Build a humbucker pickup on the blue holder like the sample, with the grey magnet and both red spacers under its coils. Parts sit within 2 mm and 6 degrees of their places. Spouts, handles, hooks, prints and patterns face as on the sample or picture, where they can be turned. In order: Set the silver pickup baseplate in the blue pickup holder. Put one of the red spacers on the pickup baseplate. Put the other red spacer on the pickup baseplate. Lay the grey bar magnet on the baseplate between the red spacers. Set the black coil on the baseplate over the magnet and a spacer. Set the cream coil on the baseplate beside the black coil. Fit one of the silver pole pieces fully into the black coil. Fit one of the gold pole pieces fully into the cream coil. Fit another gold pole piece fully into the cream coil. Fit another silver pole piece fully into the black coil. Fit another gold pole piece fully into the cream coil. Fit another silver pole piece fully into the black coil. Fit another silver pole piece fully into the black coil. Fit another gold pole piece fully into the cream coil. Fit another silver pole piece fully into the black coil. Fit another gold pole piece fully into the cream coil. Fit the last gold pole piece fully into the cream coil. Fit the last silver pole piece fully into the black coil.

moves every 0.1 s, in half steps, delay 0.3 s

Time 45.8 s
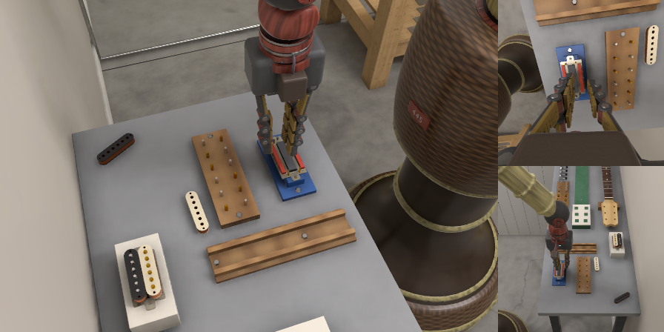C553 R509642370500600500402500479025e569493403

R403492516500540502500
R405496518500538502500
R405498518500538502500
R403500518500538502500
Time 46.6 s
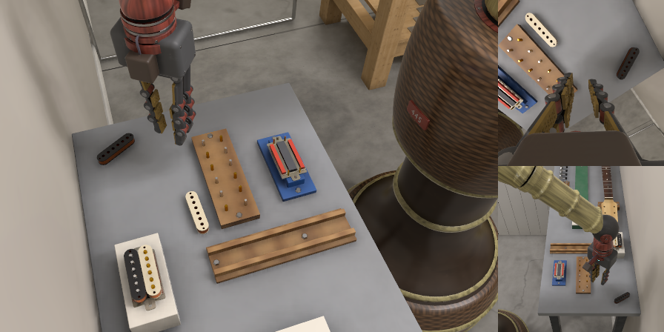C553 R468640376501600500406501535026e547505404

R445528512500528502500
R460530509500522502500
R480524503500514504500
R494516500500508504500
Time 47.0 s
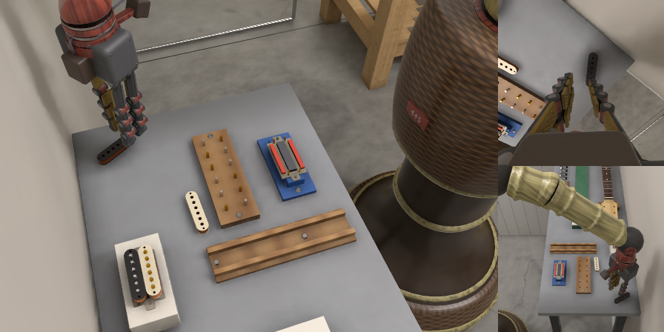C553 R450645379501600500418501557026e535517405

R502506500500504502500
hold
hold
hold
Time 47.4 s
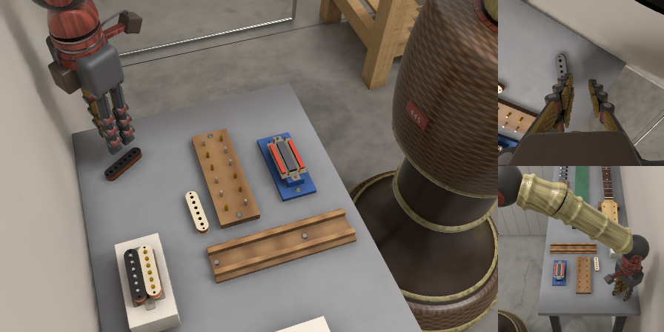C553 R445650379500600500424500565026e531523405

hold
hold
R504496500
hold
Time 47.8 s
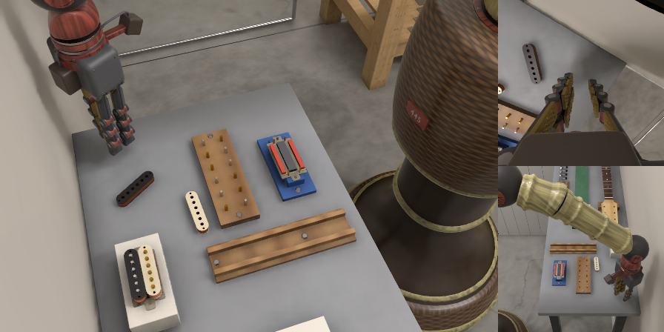C553 R445650379500600500424500565026e531523405

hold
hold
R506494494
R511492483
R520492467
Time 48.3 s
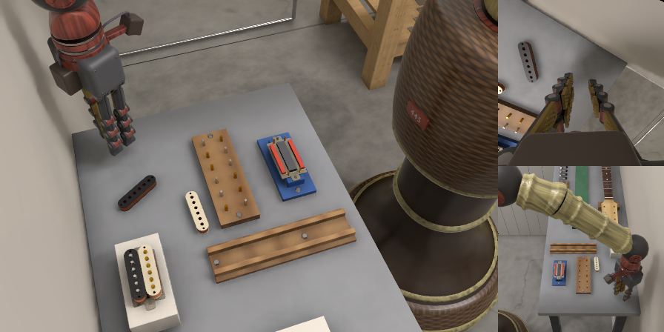C553 R446650379500600500424500565026e531523405

R527494452500498500500
R532494438500496500500
R534494432
R532498440500498500500
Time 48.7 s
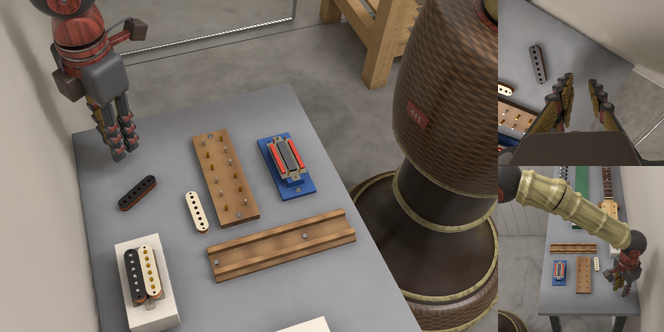C553 R448649374500600500424500565026e532522403

R527500454500498500500
R518502471
R511500483
R506500496
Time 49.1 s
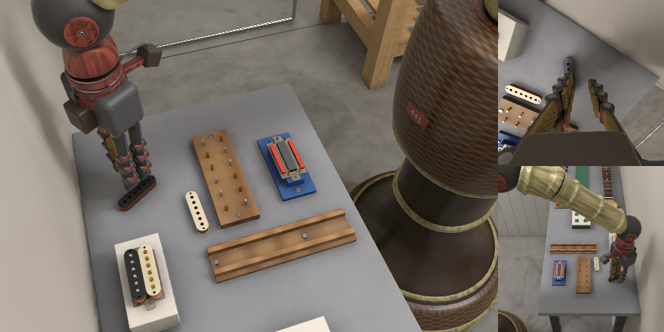C553 R455649360500600501423499564026e536521396

hold
hold
R502496502
R502498502
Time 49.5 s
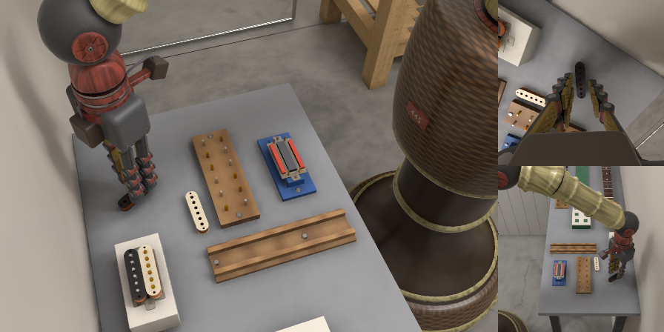C553 R457650357500600501423499563026e537521393

R502502502
R502510502
R502514502
R502516502
R502512502
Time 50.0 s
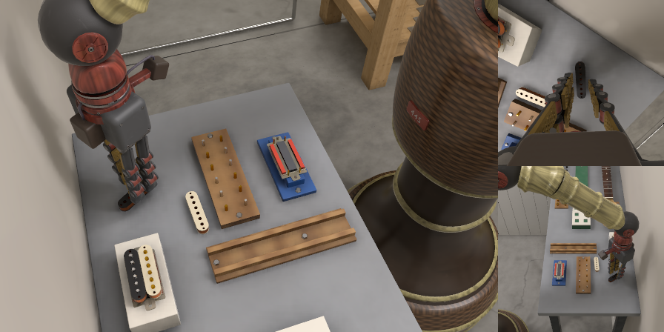C553 R457650357500600500423500563026e537521393

R502508502
hold
hold
hold
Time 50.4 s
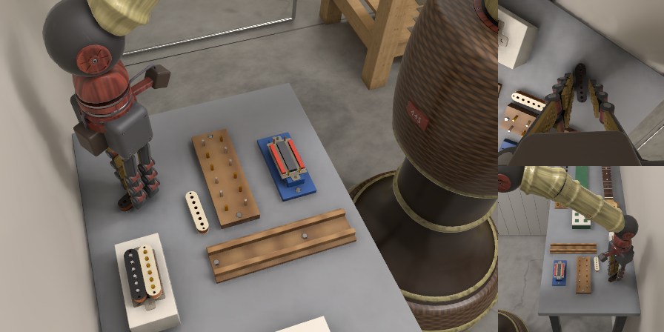C553 R457654357500600500423500563026e536523393

hold
hold
R500496504
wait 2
R502498504
hold
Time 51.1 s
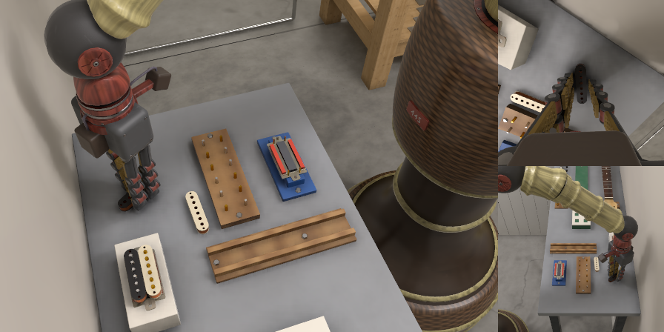C553 R457655357500600500423500563026e535524393

R502496504498500500487
hold
hold
hold
hold
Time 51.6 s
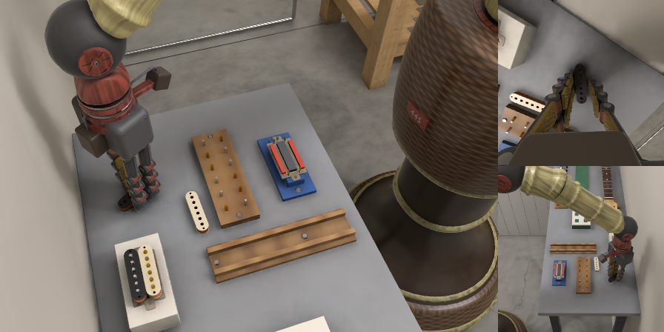C553 R457655357500600500423500563026e535524393

hold
hold
R502486502
R502474502500498500500
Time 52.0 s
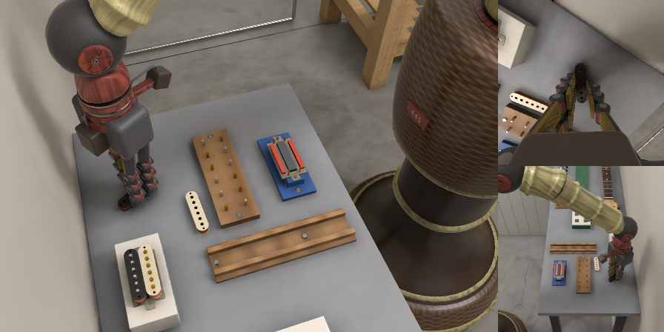C553 R457655357500600500423500563017e535523393

R506458504500488500500
R516450505500480500500
R535446510500472500500
R557448514500466498500
R571458519500462498500
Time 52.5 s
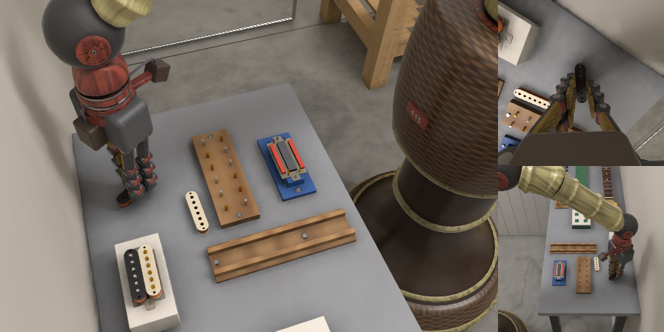C553 R458650357500600500420500561017e537521394

R580470521500462498500
R584484521500462498500
R583488519500462498500
R586494520502462498500
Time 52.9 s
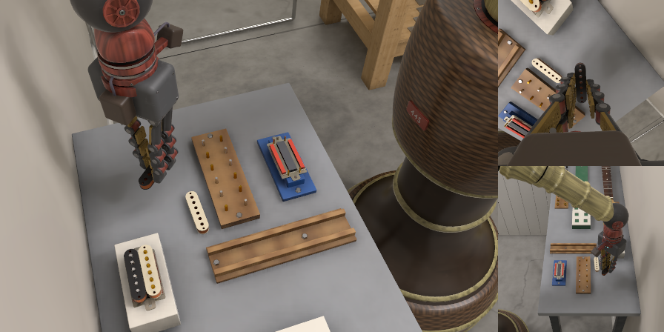C553 R468641360499600499408500540017e546509397

R586496520500462500500
R586500522500462498500
R584500521500462498500
R579504519500464498500
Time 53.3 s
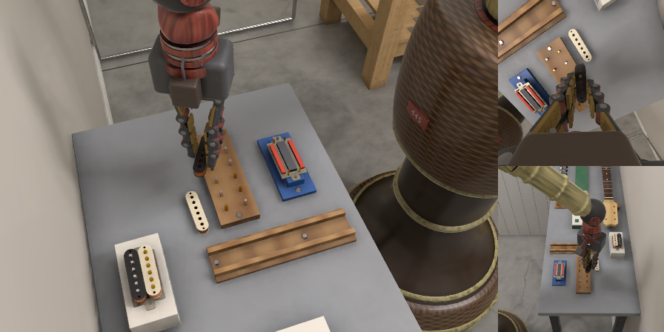C553 R485638364500600500401500513017e557500400

R569508518500468498500
R555512516500474498500
R541516511500480500500
R524516506500488500500
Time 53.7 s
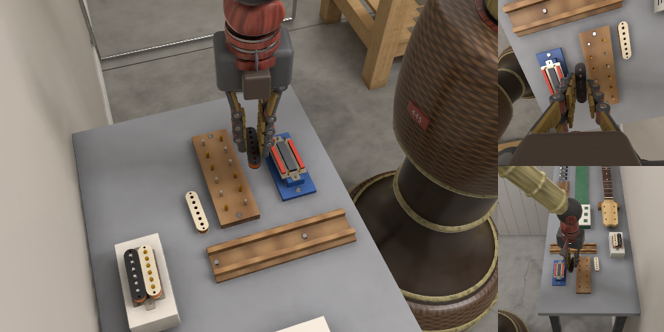C553 R503639368500600500401500486017e567494402

R510514503500492500500
R502506502
hold
hold
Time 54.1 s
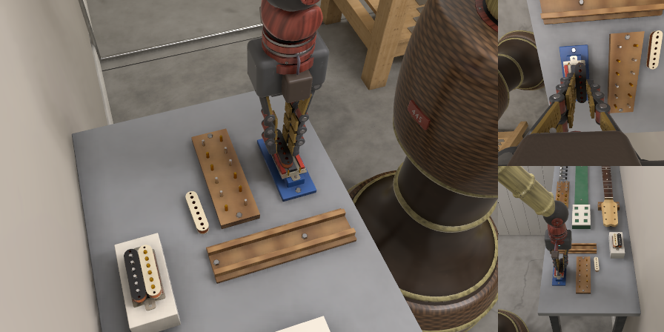C553 R512643370500600500404500471017e570493403

hold
R500498504
R500502504
R500504504
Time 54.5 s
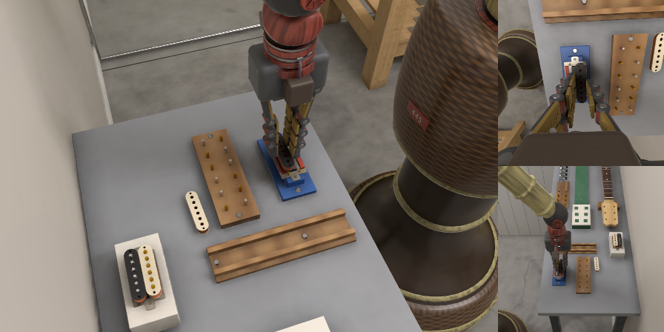C553 R512645370500600500405500469017e570493403

R500504502
R500504502
R502504502
R502504504
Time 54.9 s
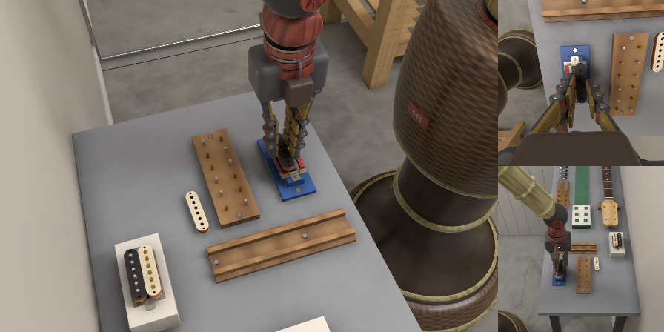C553 R512645370500600500405500469017e569494402

R502504504
hold
hold
R502496502500500500510
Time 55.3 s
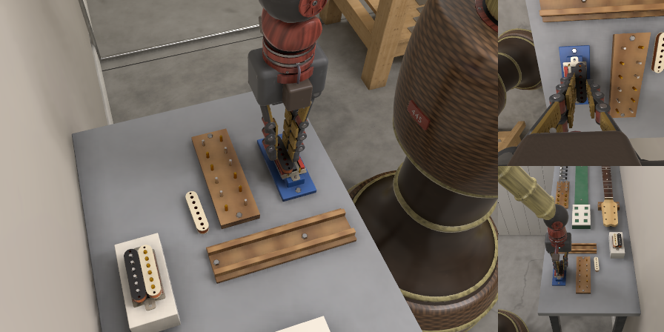C553 R512647370500600500405500469017e568495402

R502496502500500500508
R500496502
hold
hold
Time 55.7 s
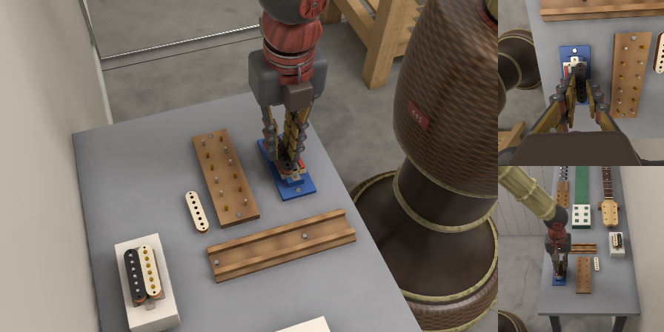C553 R512647370500600500405500469017e568495402

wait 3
R502486502
R500476500
R485468491
R467468480500498500500
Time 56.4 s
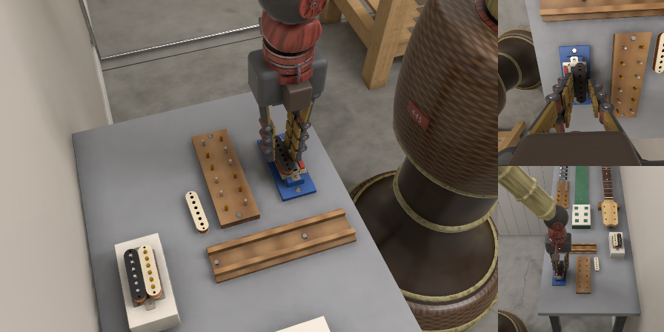C553 R512647370500600500405500469025e568495402

R442474466
R425484453500496500500
R414494445
R414500445498496500500
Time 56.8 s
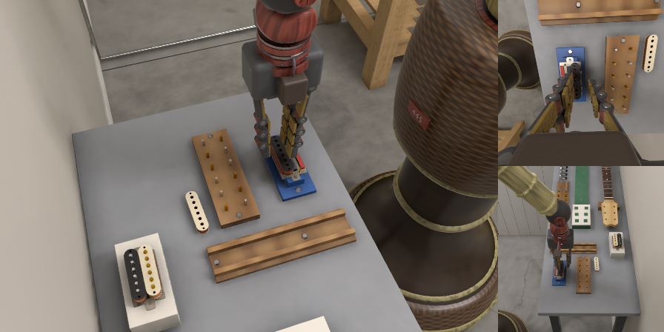C553 R509642368500600500405500469025e569494402

R423510453
R435520462498498502500
R456530473500498502500
R473536484
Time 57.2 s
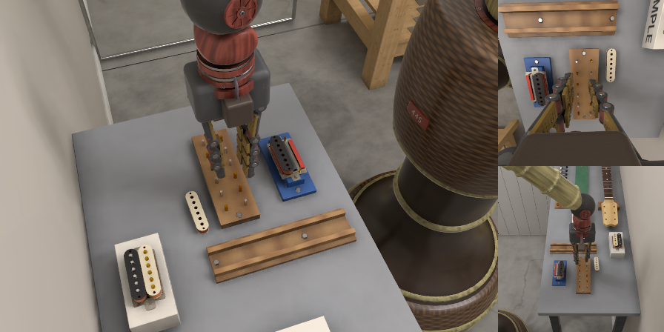C553 R492641356501600500406501466025e559501396

R488530493498498502500
R496518500
R500506502
hold
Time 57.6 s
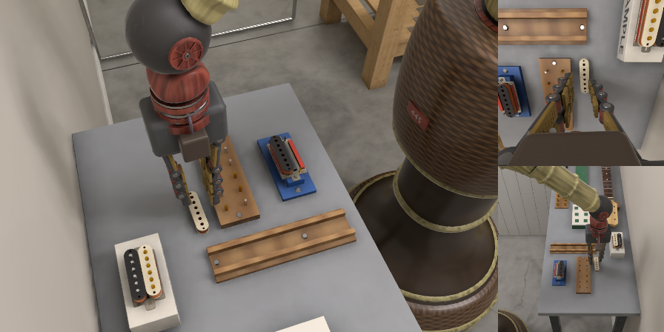C553 R481647349501600501406501465025e550510390

hold
hold
R502496504500500500496
R502496504
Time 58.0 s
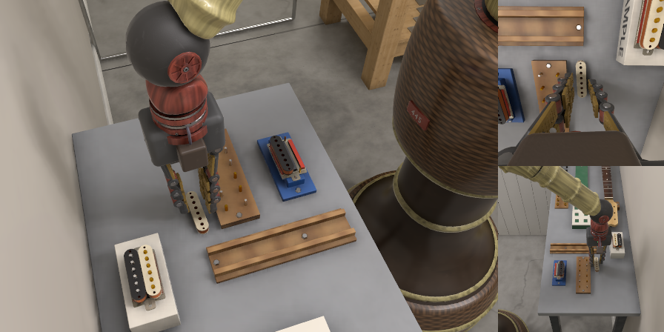C553 R480650349500600500407500464025e549512390

R502498502
R500504500
R500510500
R502514502
R502512502
R502508502
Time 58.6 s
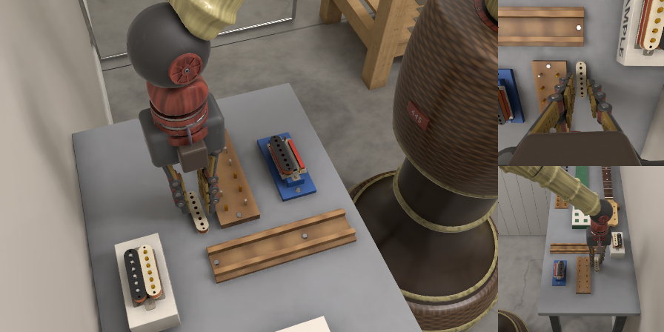C553 R480651349500600500407500464021e549512389

R502502502
hold
hold
R500496502
